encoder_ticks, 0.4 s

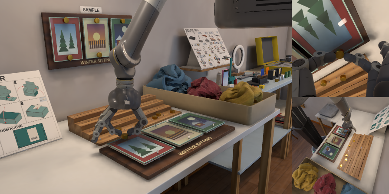R joints 37 77 37 111 89 -39 -132, 509 5 52, 6 3 -100, 79 60 6, 17, tips 0 -23 158, 30 102 172, 0 18 160, -30 103 172. Torso joints 984. Camera 16 666 401, 50 -83 -25, -86 -51 -3
2463,2924,2472,3312,3061,1601,545,17,0,-23,158,30,102,172,0,18,160,-30,103,172,984

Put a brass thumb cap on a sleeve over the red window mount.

2463,2925,2472,3311,3060,1602,546,31,0,-28,158,30,116,164,0,26,160,-30,116,164,984
